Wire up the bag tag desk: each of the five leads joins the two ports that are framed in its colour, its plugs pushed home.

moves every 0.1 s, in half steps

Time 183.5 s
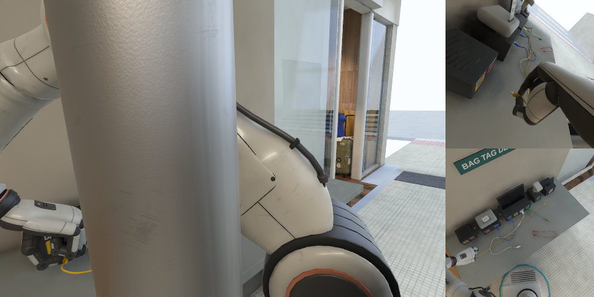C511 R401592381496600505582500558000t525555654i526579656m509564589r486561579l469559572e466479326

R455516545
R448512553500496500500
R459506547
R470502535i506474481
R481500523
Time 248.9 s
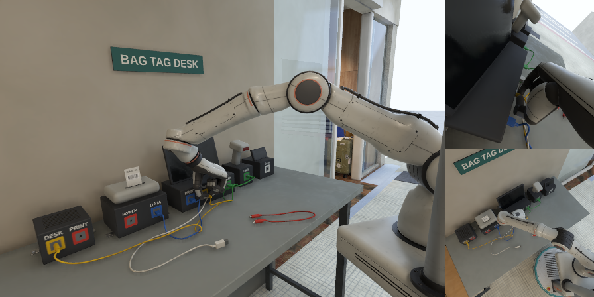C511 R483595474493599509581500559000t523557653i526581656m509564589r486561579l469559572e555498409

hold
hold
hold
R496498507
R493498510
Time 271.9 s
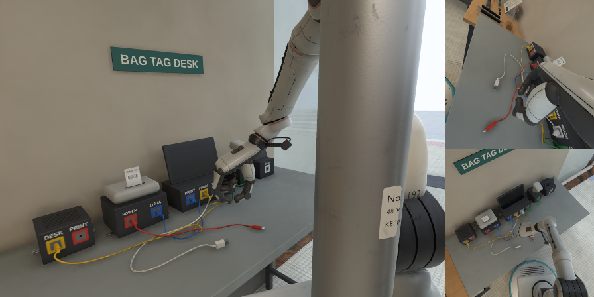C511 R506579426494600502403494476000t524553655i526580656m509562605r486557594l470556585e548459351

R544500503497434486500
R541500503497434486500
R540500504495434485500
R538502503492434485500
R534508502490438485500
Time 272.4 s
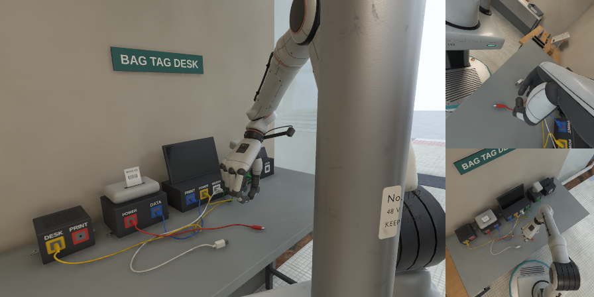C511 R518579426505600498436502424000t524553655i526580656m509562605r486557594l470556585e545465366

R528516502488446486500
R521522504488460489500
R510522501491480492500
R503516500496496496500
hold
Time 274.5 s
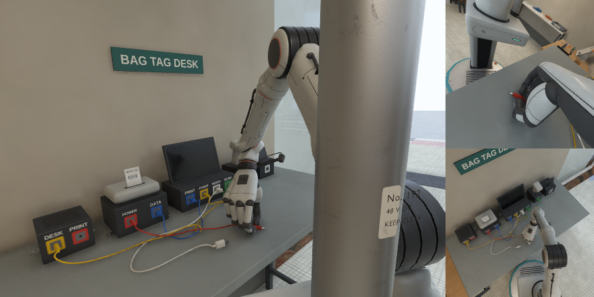C511 R522604426513599492455499411003t524549654i525585656m509562605r486557594l470556585e539478384

hold
Ri500495500
Rt501502498i501496498l500500499
Rt502513493i503486492m500500497r500500496l500500497
Rt504523486i505478485m500500495l501500496
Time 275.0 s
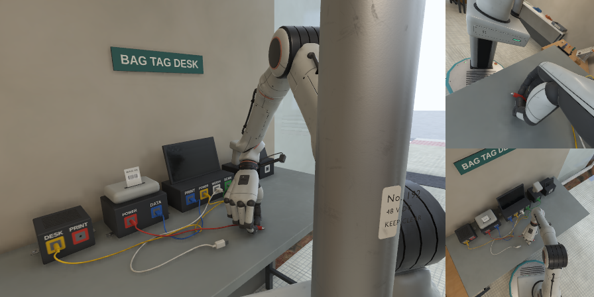C511 R523604426513599492455498411000t525554653i526580656m509562604r486557593l470556584e539478384

Rt504525485i505476484r500500496l501501496
Rt504526485i505476485m500500495r500500496l501501496
Rm500500496r500500496
Rm500500496r500501496l501501497
R501496499m500500496r500501496l500501497
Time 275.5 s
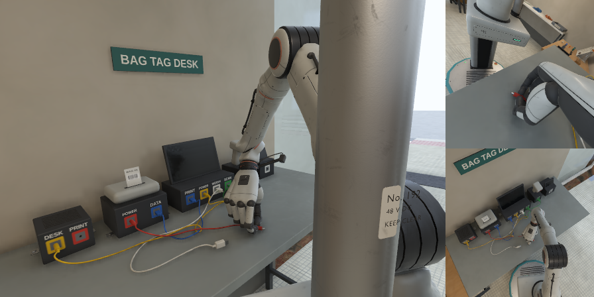C511 R523604426513599492455499411000t525555653i526580655m509562597r486557586l470557578e539478384

R500490500503500500500m500500496r500501496l500501497
R497476500507500501500m500500496r499501496l500501497
R493460502510504501500m500501496r499501497l500501497
R477446498516522507500
R460440496520544511500m500502498r500502498l500501498
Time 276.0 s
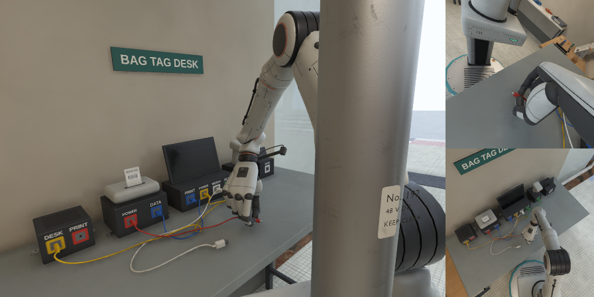C511 R521598427512599498452504412000t525555653i526580655m509563591r486559581l469559573e541471376

R450448492522558512500
R444460489519566515500
R443472485513566515500
R440476482512568517500
R436480481510568518500
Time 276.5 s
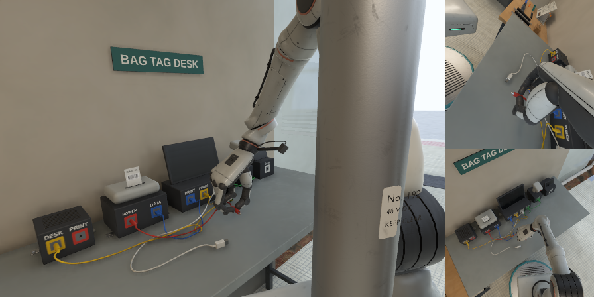C511 R506586425504599510412509453000t525555653i526580655m509564589r486560580l469559572e545460353

R431482480510568518500
R429482477509568517500
R426482474508566518500
R418484473508564518500
R413486470506562517500
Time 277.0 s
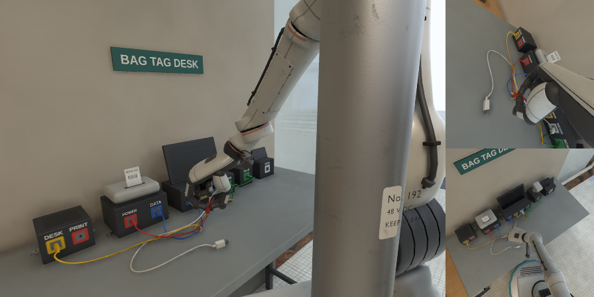C511 R484581419499598518402496521000t525555653i526580655m509564589r486560580l469559572e549456330

R413486467503560517500
R415488467501558517500
R421490467498554517500
R424490467496550519500
R421488467498552520500
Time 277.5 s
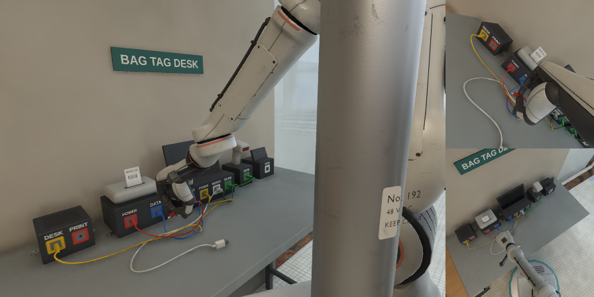C511 R462580411496598517428485568000t525555653i526580655m509564589r486560580l469559572e550455327

R415488467499556518500
R414496463499560516500
R417502463498560514500
R424504464496562513500
R428506466493566513500
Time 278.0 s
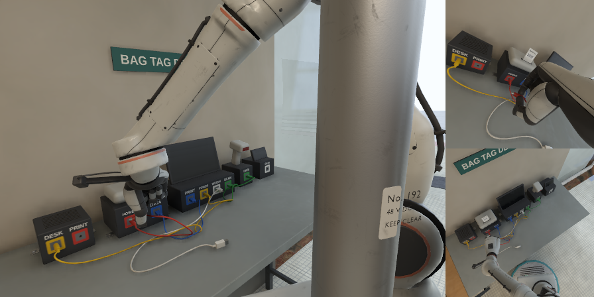C511 R439578402492598519479479596000t525555653i526580655m509564589r486560580l469559572e532458332

R435510467492566512500
R438512469491566513500
R444514472492566514500
R450514475491566513500
R451518476489566514500
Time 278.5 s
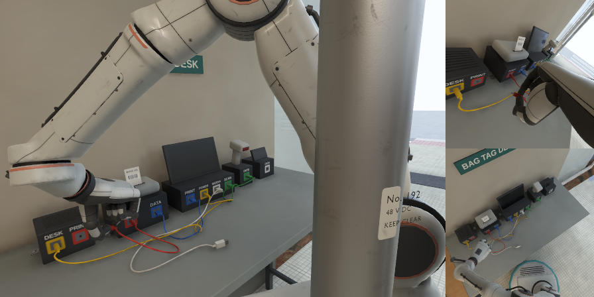C511 R423581393491598518542488590000t525555653i526580656m509564589r486560580l469559572e506468334

R453522477486568515500
R458532483486560512500
R467544491489546506500
R477544501492530503500
R486528509496512502500
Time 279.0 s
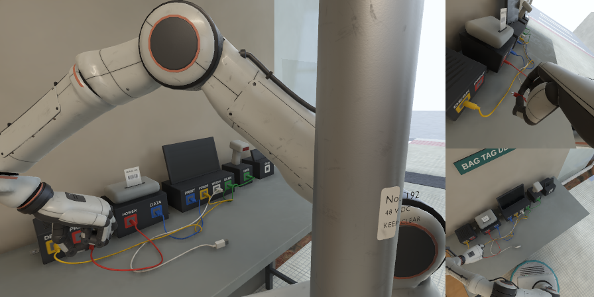C511 R413590388491599513581499558000t525555653i526580656m509564589r486560580l469559572e486484338

R495512511499502501500
R499504507
hold
hold
hold
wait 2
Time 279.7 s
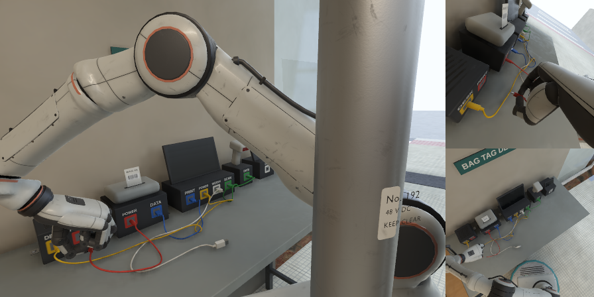C511 R412591390491599513582500558000t525555653i526580656m509564589r486560580l469559572e485485339

R504498501
hold
hold
hold
R488508516497496503500
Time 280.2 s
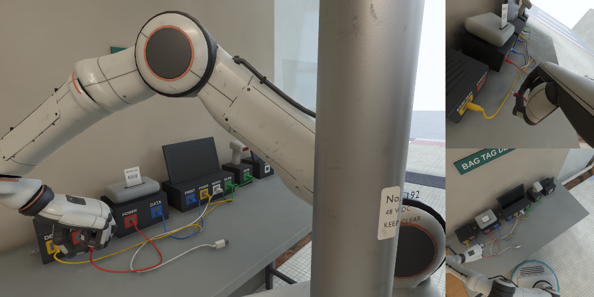C511 R412591390491599512581500558000t525555653i526580656m509564589r486560580l469559572e485485339

R473514535495492506500
R461516551495492506500
R455510557497494506500
R460508548
R471502536
